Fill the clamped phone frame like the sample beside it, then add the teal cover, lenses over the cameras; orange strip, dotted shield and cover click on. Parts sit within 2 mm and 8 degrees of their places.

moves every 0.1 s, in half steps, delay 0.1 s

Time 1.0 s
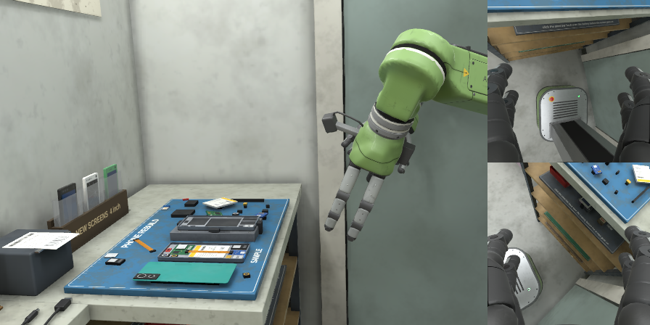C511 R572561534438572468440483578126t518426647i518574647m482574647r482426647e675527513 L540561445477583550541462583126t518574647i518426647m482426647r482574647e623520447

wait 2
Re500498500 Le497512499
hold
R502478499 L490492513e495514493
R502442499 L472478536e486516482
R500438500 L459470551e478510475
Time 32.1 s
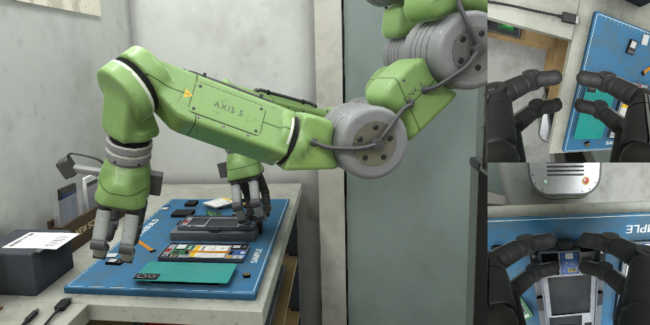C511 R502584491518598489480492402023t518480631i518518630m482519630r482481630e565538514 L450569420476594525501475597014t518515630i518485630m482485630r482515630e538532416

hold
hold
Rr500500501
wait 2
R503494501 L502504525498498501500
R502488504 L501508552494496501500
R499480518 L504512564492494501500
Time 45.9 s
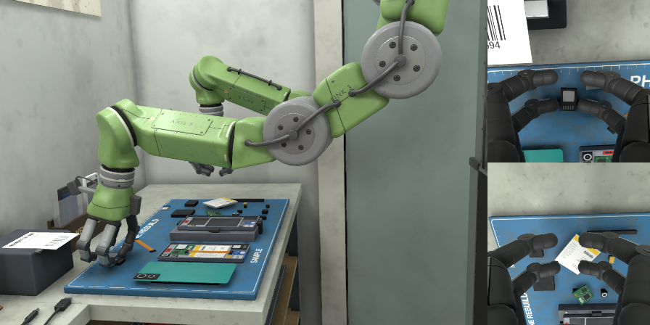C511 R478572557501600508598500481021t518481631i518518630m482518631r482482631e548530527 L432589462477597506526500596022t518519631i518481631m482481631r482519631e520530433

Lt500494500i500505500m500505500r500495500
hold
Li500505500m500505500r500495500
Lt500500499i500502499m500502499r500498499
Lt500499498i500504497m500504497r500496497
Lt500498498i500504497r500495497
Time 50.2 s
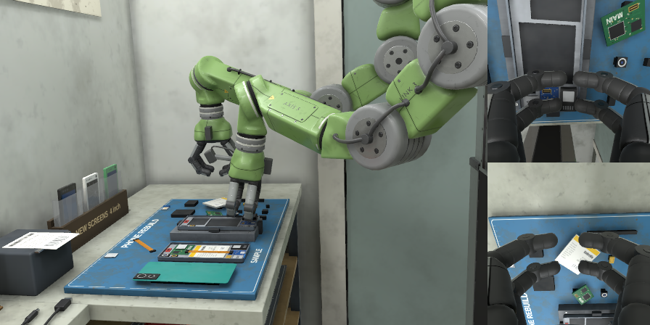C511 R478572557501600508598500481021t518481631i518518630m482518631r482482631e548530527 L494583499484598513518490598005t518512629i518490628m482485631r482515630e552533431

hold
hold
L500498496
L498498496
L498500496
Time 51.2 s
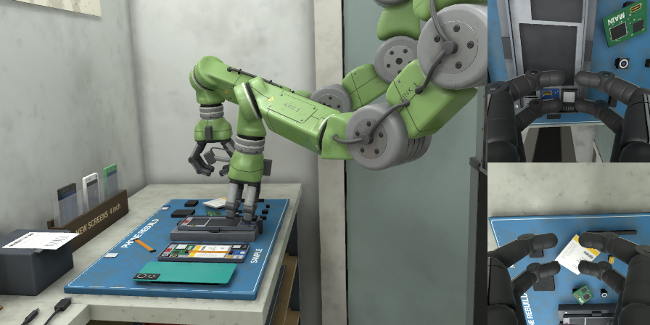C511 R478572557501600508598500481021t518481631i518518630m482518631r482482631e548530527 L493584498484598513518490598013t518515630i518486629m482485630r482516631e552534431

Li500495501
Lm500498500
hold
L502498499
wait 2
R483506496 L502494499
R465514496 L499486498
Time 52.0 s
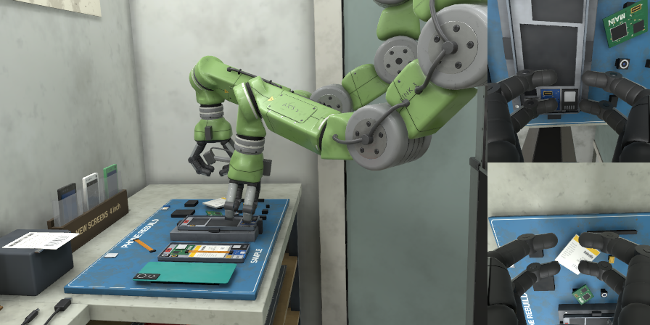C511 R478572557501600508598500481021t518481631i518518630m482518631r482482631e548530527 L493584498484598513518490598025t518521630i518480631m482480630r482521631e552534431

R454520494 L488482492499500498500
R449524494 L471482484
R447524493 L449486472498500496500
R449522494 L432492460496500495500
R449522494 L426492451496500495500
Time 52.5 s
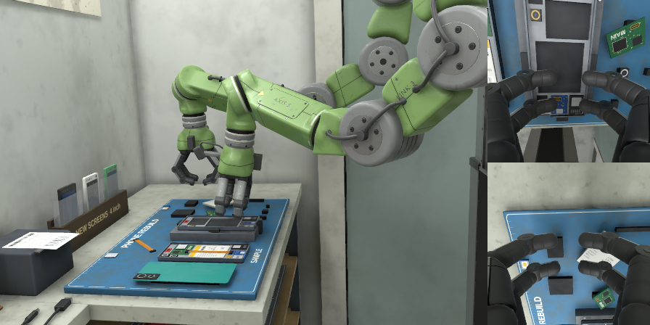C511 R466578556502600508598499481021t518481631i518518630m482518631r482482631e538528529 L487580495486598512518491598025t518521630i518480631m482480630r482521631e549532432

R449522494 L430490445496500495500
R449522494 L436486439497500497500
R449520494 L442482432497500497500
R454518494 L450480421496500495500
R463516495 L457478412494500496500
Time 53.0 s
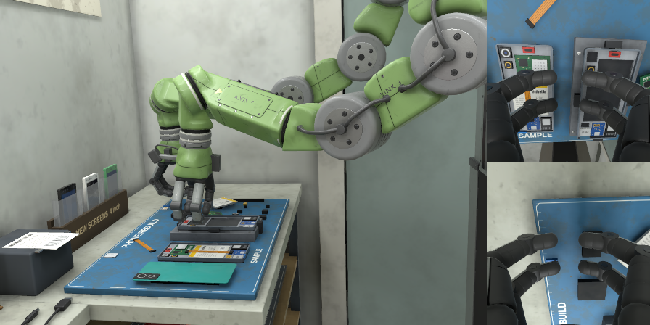C511 R452585554502600508598499481021t518481631i518518630m482518631r482482631e526523530 L469577480490599509518493598025t518521630i518480631m482480630r482521631e539529433

R479508496 L466480403495500498500
R495500498 L475480398497500497500
L486484408497500497500
L495486424495500498500
L499490433495500498500
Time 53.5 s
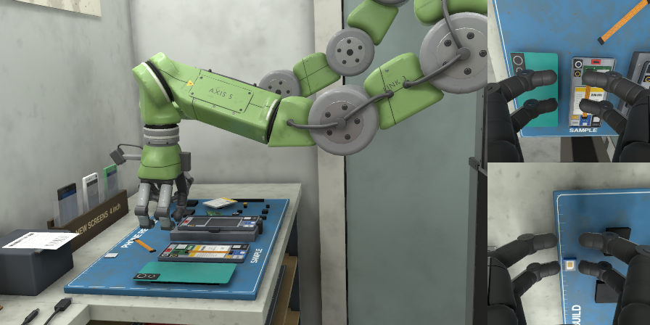C511 R446587554502600508598500481021t518481631i518518630m482518631r482482631e521520531 L460572455494600506518495598025t518521630i518480631m482480630r482521631e536526428

L498490435497500497500
L499490433
L501488428497500497500
L503490427
L505490426497498497500
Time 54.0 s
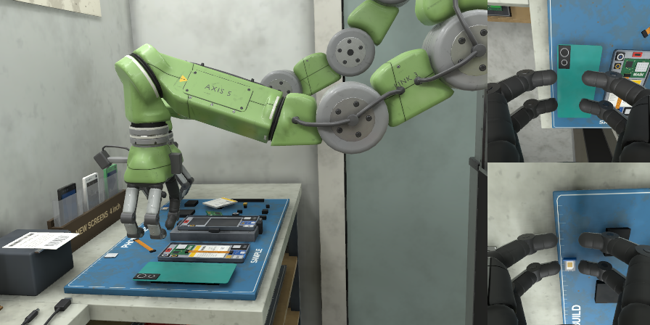C511 R446587554501600508598500481021t518481631i518518630m482518631r482482631e521520531 L459570437496600503518497598025t518521630i518480631m482480630r482521631e537525423

L506490425
L506488423497500497500
L506490423
L508490424497500497500
L508490429
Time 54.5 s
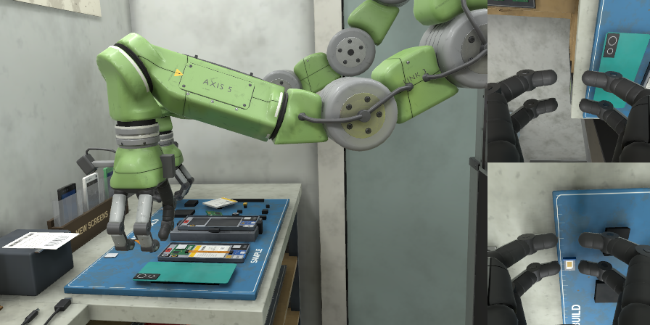C511 R446587554501600508598500481021t518481631i518518630m482518631r482482631e521520531 L460567417498600502517499598025t518521630i518480631m482480630r482521631e537523419

L507490440497500499500
L504494465
hold
hold
hold
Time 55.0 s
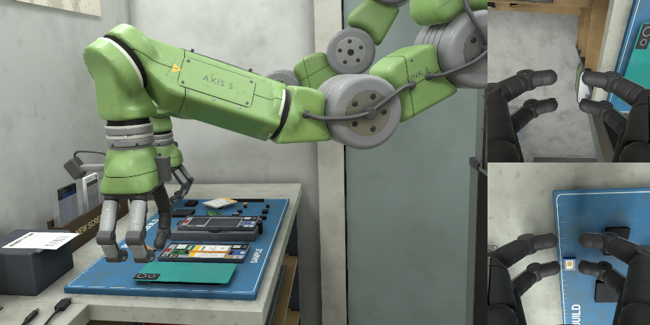C511 R446587554501600508598500481021t518481631i518518630m482518631r482482631e521520531 L462566404500600500517500598025t518521630i518480631m482480630r482521631e536522416

hold
R502502499502498499500
R502506499
R504508498
R502506499
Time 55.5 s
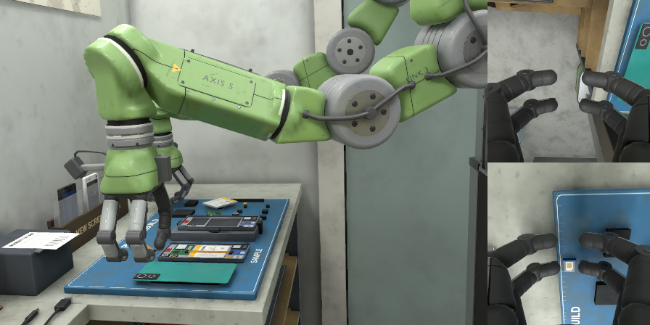C511 R446588554502600509598500482021t518481631i518518630m482518631r482482631e521520531 L461566404500600500517500598025t518521630i518480631m482480630r482521631e536522416

R502506499
R503504501
hold
R503500501
Rt500503500i500498500m500497500r500503500
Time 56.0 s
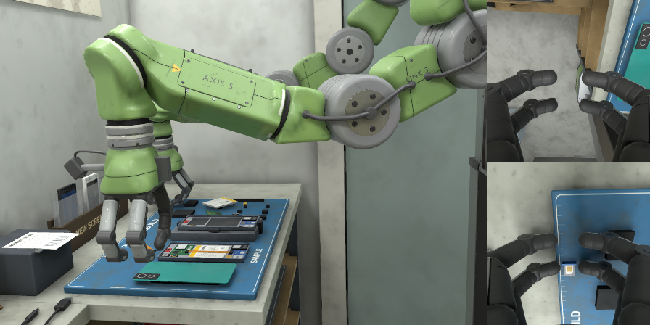C511 R446590554502600509598500482021t518481631i518518630m482518631r482482631e521521531 L461566404500600500517500598025t518521630i518480631m482480630r482521631e536522416

Rt500506500i500495500m500495500r500505500
R502498499m500495500r500505500
Rt500504500i500495500m500495500r500505500
Rt500503500i500495500m500499500r500501500
Rt500503500i500495501r500500499
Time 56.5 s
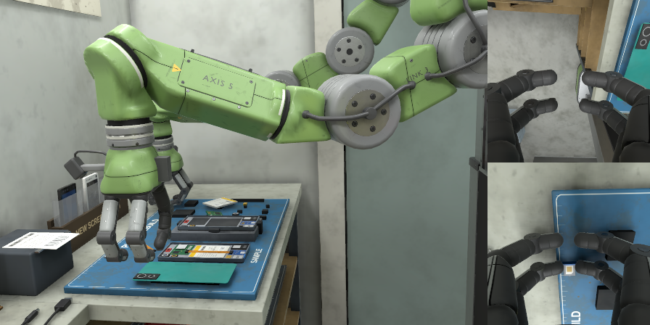C511 R446589554502600509598500482010t518488631i518513630m482515631r482486631e521521531 L462566404500600500517500598025t518521630i518480631m482480630r482521631e536522416

Rt500503499i500495500m500500499r500499499
Rt500504500i500495500
Rt500504500i500495500
Ri500496500
Ri500499499
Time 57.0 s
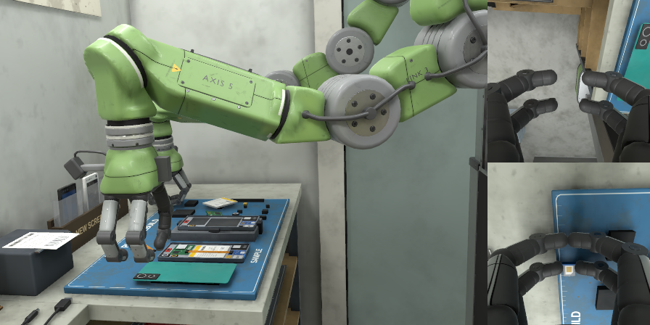C511 R446590554502600509598500482000t518493631i518506631m482514630r482485630e521521531 L461566404500600500517500598025t518521630i518480631m482480630r482521631e536522416

Rt500501498i500497497m500497499r500503499
hold
Ri500496498m500496499r500504499
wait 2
R502494499
R505486498e496494500 Le493512499
R514474487500508500500
R527468473500518500500
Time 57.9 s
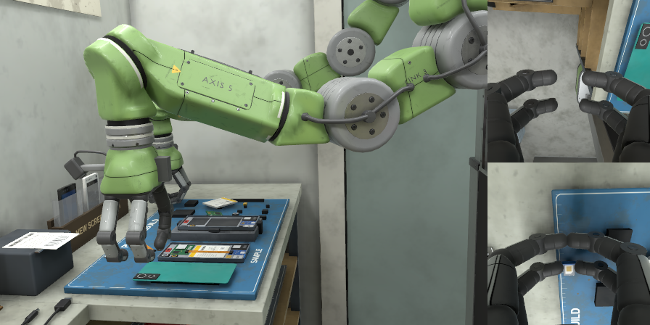C511 R447588553502600509598500481000t518492630i518505630m482514631r482486631e521520530 L461566405500600500517500598025t518521630i518480631m482480630r482521631e536523416

R546466451498534501500 L504498498
R563468433497546499500
R569478424497552497500
R569492424497552497500
R569500424498552496500
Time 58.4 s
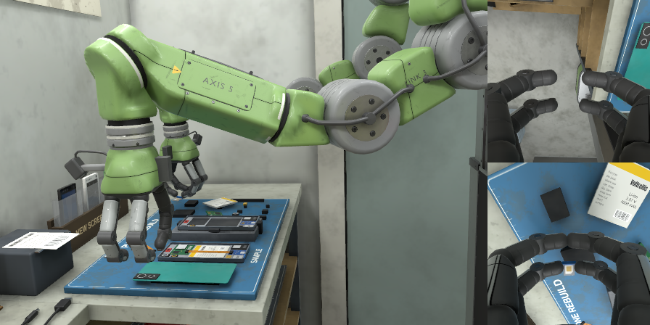C511 R461580538504600506585500447000t518492630i518505630m482514631r482486631e533525524 L462566404500600500517500598025t518521630i518480631m482480630r482521631e536524416

R569502424498554495500
R569500424498554495500
R569500424498552496500
R569500424500552496500
R569502424499552494500
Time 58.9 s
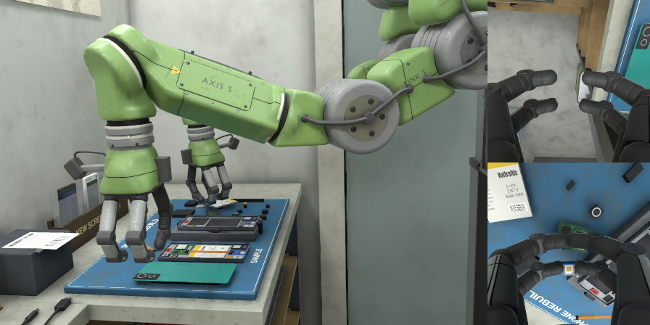C511 R479581518508600503551498414000t518492630i518505630m482514631r482486631e549527517 L462566404500600500517500598025t518521630i518480631m482480630r482521631e535524416

R569502424499552494500
R569502424499554494500
R570500426501554493500
R570500426501552493500
R569502424501552493500i500498499
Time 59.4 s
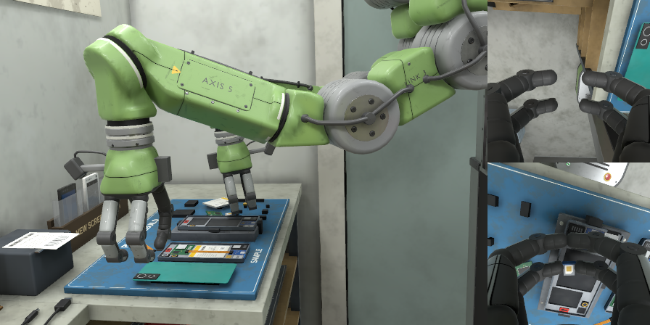C511 R497580497513599499505499400000t518492630i518505630m482514631r482486631e563523514 L462566404500600500517500598025t518521630i518480631m482480630r482521631e535524416

R566502427501550493500
R552504444501540493500
R536506462500526496500
R518504481498514496500
hold
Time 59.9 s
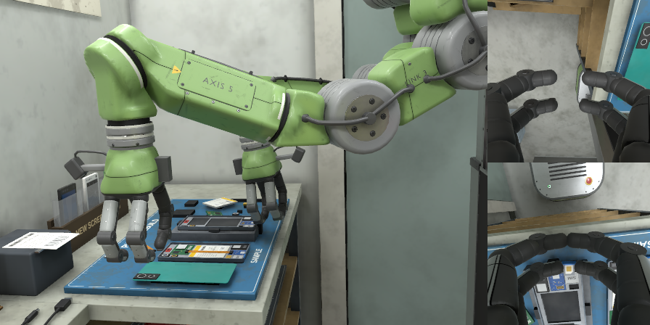C511 R510581483516599496471501404000t518492630i518505630m482514631r482486631e571520514 L462566404500600500517500598025t518521630i518480631m482480630r482521631e535524416

hold
R503500501
hold
hold
Rt500501499
R503500501
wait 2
R503504501502500504500
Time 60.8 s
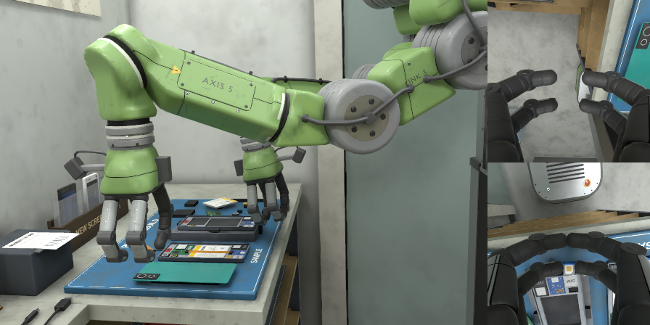C511 R510582482517598495470501405000t518492630i518505630m482514631r482486631e571520514 L462566404500600500517500598025t518521630i518480631m482480630r482521631e535524416

R502508504501500506500
R502510504
R501508502
R502504499501500502500
R502502499
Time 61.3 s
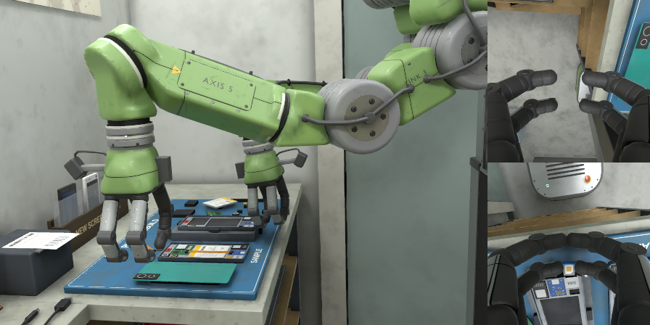C511 R510584483515599496470500405000t518492630i518505630m482514631r482486631e572521514 L462566404500600500517500598025t518521630i518480631m482480630r482521631e535524416

hold
R499500503
hold
hold
R502498499
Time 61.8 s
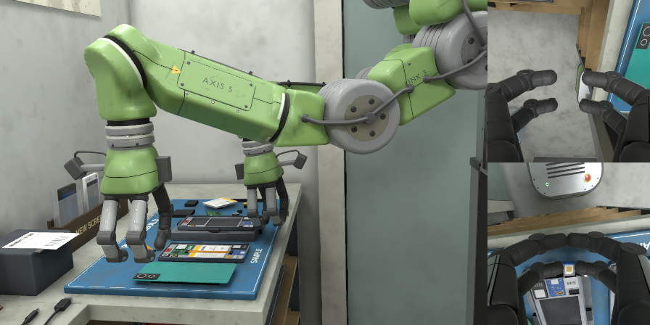C511 R509584483514599496470500405000t518492630i518505630m482514631r482486631e572521514 L462566404500600500517500598025t518521630i518480631m482480630r482521631e535524416

R501498497
hold
R502500499500498500500
R504500505500486500500
R504498509500476500500
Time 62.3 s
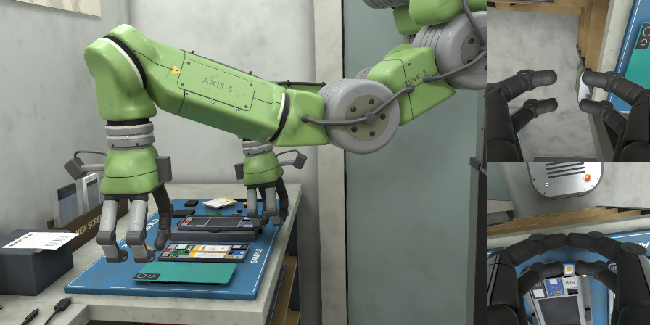C511 R509584482514599496471500404000t518492630i518505630m482514631r482486631e572521514 L462566404500600500517500598025t518521630i518480631m482480630r482521631e535524416

R500498509498482501500
R495500504499494503500
R495500502502498504500
R495500502502500505500
R495500502501500506500t500502499
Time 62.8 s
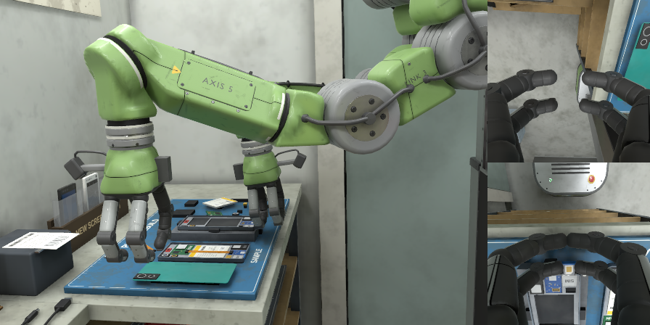C511 R509584484514599497482500402000t518492630i518505630m482514631r482486631e572522514 L462566404500600500517500598025t518521630i518480631m482480630r482521631e535524416

R496502502501500506500
hold
hold
hold
hold
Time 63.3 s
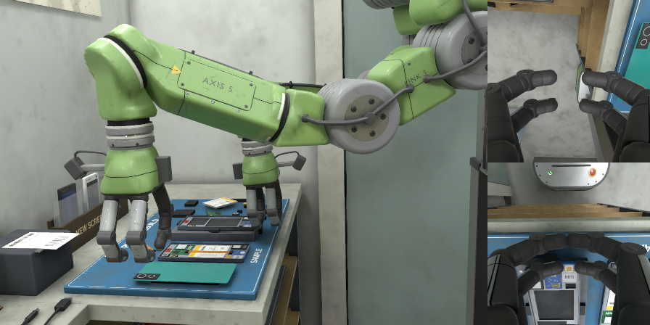C511 R507584484509600499482500402000t518492630i518505630m482514631r482486631e573523514 L462566404500600500517500598025t518521630i518480631m482480630r482521631e535524416

Rt500500499i500499499m500497499r500503499
Rt500495500i500506500m500501499r500500499
Rt500490501i500512501m500504500r500496500
Rt500490501i500513501m500505500r500495500
Rm500505500
Rt500497500i500505500
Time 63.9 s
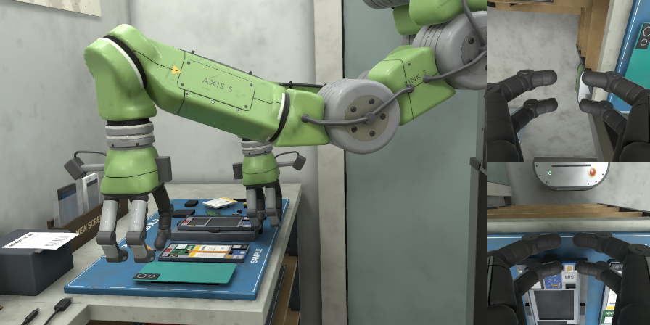C511 R507584484509600499482500402015t518484631i518514631m482517631r482483631e573523514 L462566404500600500517500598025t518521630i518480631m482480630r482521631e535524416

hold
hold
R506498499
R513498499
R514500496
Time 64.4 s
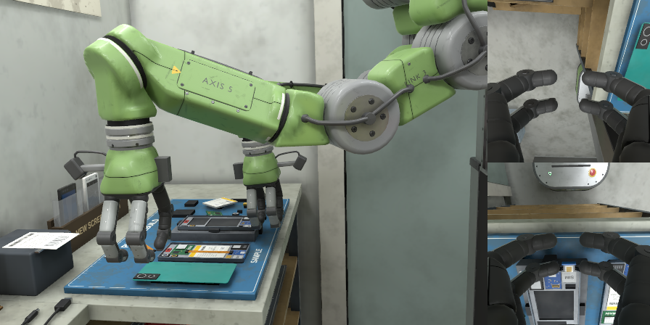C511 R508584484509600499482500402023t518481631i518519631m482520631r482481631e573523514 L462566404500600500517500598025t518521630i518480631m482480630r482521631e535524416

R510500493
R505500487
R499500478
R497500477
R495498489
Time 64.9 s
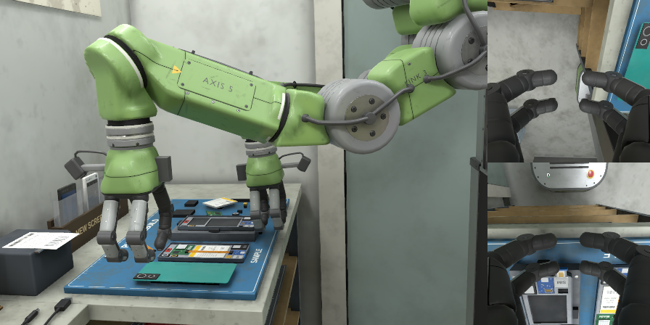C511 R509585480509600499482500402023t518481631i518519631m482520631r482481631e573523514 L462566404500600500517500598025t518521630i518480631m482480630r482521631e535524416

R493498499
R493498503
R493500503
R493500503
R495500502
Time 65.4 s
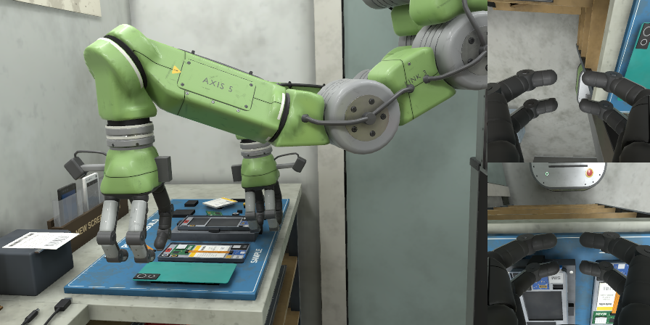C511 R507584480510600499482500402023t518481631i518519631m482520631r482481630e571523513 L462566404500600500517500598025t518521630i518480631m482480630r482521631e535524416

R496500502
hold
R501498502
R505498502
R512500501
R513500501
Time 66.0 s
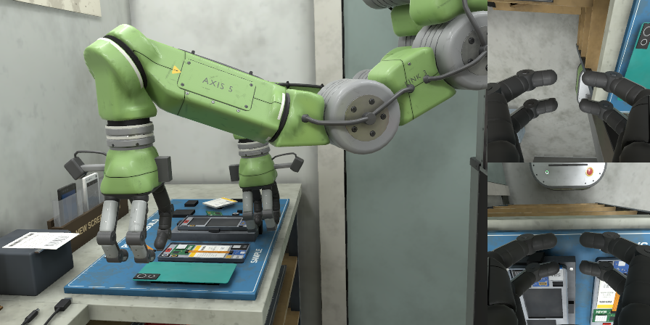C511 R506584480509600499482500402023t518481631i518519631m482520631r482481631e570523513 L462566404500600500517500598025t518521630i518480631m482480630r482521631e535524416

hold
hold
hold
R502494499
R501486502500502500500t500498500i500502500m500502500r500498500
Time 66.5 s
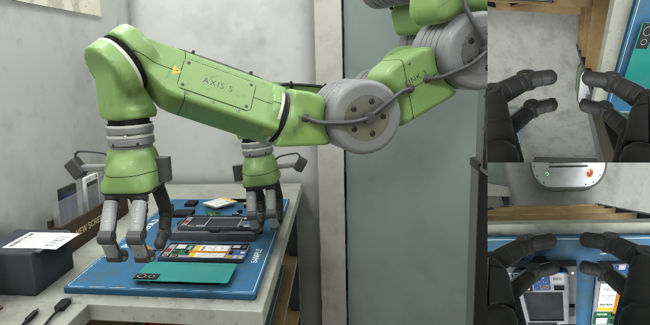C511 R507584480509600499482500402023t518481631i518519631m482520631r482481631e571523513 L462566404500600500517500598025t518521630i518480631m482480630r482521631e535524416

R492482512497510499500t500492500i500508500m500507500r500492500
R482482528493524499500t500492500i500508500m500508500r500492500
R466486548490542498500t500494500
R456494563487554495500r500497500
R451500572485560491500
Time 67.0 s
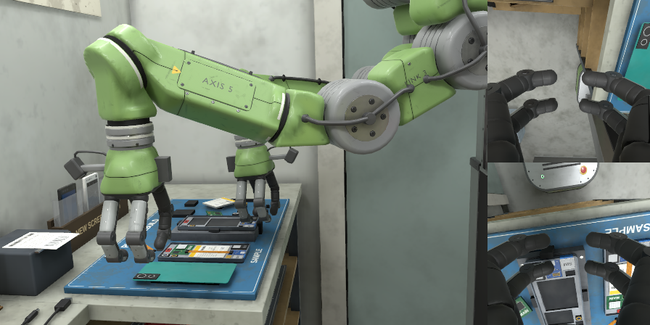C511 R503581485510599493465496406038t518473630i518527631m482527631r482473631e570521514 L462566404500600500517500598025t518521630i518480631m482480630r482521631e535524416

R449500573484562489500
R448498571485562487500
R448500571487562486500
R449504573488560483500
R452510569488556481500
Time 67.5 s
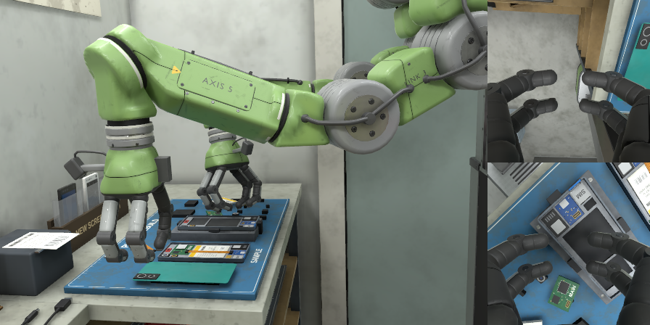C511 R490581501511596474423492436040t518472631i518528631m482528631r482472631e559518518 L462566404500600500517500598025t518521630i518480631m482480630r482521631e535524416

R462512554491544484500
R476514535493530490500
R491508515
R500502504500504500500
hold
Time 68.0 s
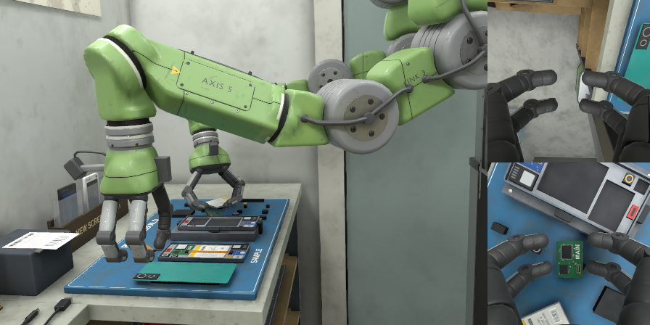C511 R479584515512591460404500472040t518472631i518528631m482528631r482472631e548516524 L461566404500600500517500598025t518521630i518480631m482480630r482521631e536524416

hold
R504500498502500510500
R505502498504500520500
R507502497504498524500
R507500497504498524500e548526490
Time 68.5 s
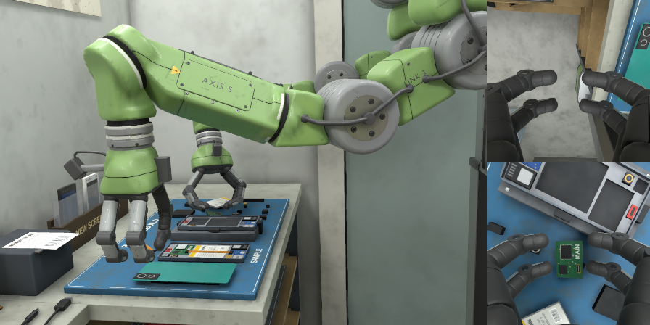C511 R480584515505592462404494473040t518472631i518528631m482528631r482472631e552518523 L461566404500600500517500598025t518521630i518480631m482480630r482521631e535524416

R505500498506500524500
R504502498504500520500
R502506499501498513500
R503512501
R503510501
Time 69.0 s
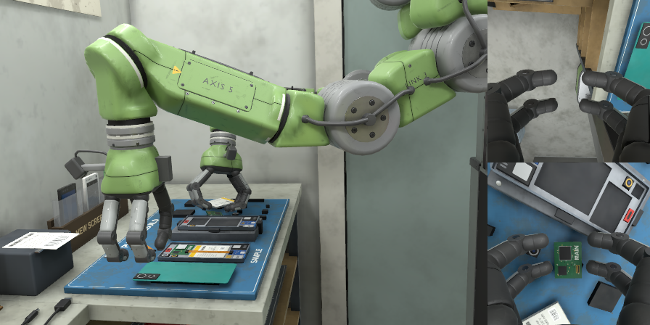C511 R480585514488593465407477471040t518472631i518528631m482528631r482472631e563523520 L462566404500600500517500598025t518521630i518480631m482480630r482521631e535524416

R503506501
R502504499
R502504499
hold
hold
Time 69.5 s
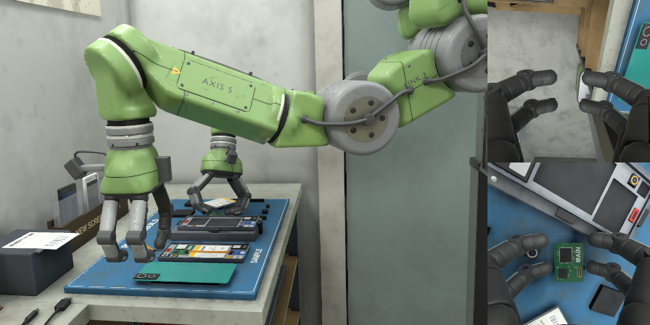C511 R480587514488593465407477471040t518472631i518528631m482528631r482472631e563524520 L462566404500600500517500598025t518521630i518480631m482480630r482521631e535524416

Rt500505500i500497500m500497500r500503500
Rt500507500i500495500m500495500r500505500
Ri500495500m500495500r500505500
Ri500495500m500495500r500505500
Ri500497500r500503500
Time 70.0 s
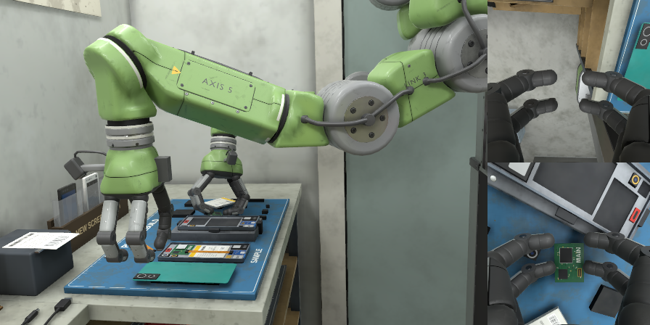C511 R480587514488593465407477471029t518479631i518523631m482523631r482477631e563524520 L462566404500600500517500598025t518521630i518480631m482480630r482521631e535524416

Rt500498500i500497499m500497499r500503499
Rt500499498i500496497m500495497r500506497
Rt500500499i500496498
hold
Rm500494498
hold
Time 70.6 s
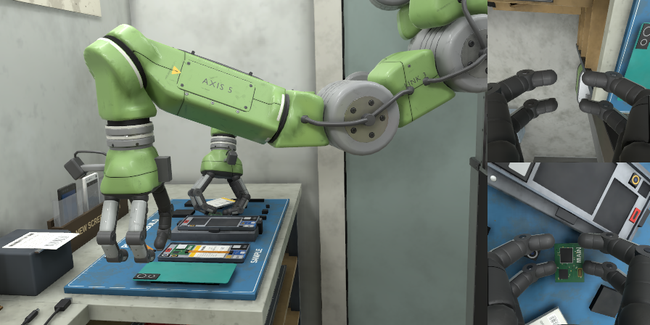C511 R480587514488593465407477471023t518478629i518517629m482524631r482477631e563524520 L462566404500600500517500598025t518521630i518480631m482480630r482521631e535524416

hold
R503492501
R503486501501500502500
R501476497504490505500t500501501i500504502m500497500r500502500
R499468494510476509500m500496500
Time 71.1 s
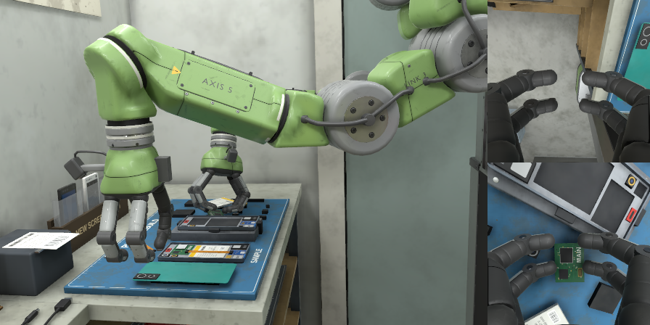C511 R480585514488593466408477470023t518479630i518517629m482524631r482477631e563523520 L462566404500600500517500598025t518521630i518480631m482480630r482521631e535524416

R496466491518456512500r500503500
R495474489525440513500m500496499
R493484488528432514500
R493494488527432512500m500495498r500505498
R493496488526430510500
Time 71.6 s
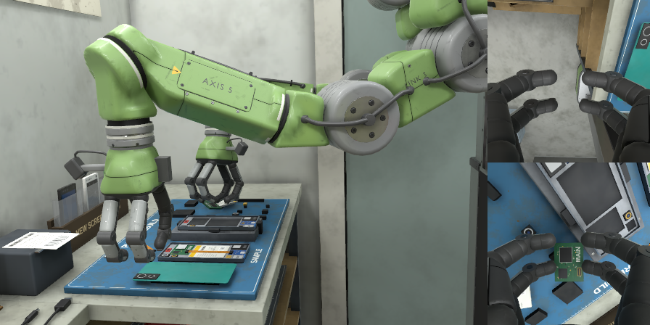C511 R479579512490597480436478427025t518479631i518521631m482523632r482477632e562522519 L462566404500600500517500598025t518521630i518480631m482480630r482521631e535524416

R494498487526430508500
R494498487527430506500r500506497
R494500487527430501500m500494497
R493498488526430500500r500507497
R493500488524430496500m500493497r500507497
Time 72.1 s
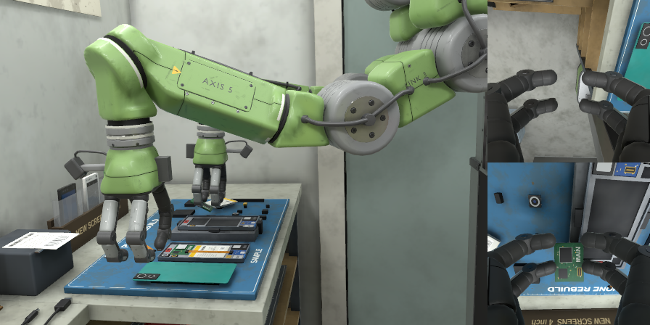C511 R476579509493600498496498400026t518479631i518521631m482523632r482477632e558524516 L462566404500600500517500598025t518521630i518480631m482480630r482521631e535524416

R493500488524430494500
R494498487523430492500m500493496r500508496
R494498487524430490500m500492496
R494500487522430486500
R493500488521430484500r500509496
